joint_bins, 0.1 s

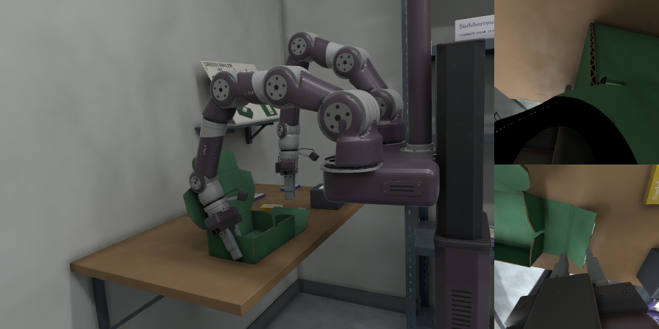R joints 7 32 21 117 29 13 -50, 369 -203 102, -1 11 -99, 26 -96 -11, 35. L joints -8 63 12 84 1 48 1, 385 137 25, -46 5 -89, -10 -99 0, 20. Torso joints 762. Base. Camera -152 1031 433, 48 -87 -16, -88 -47 -8

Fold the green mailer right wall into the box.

137 127 133 126 140 129 129 94 128 128 128 128 128 128 128 55 128 128 128 128
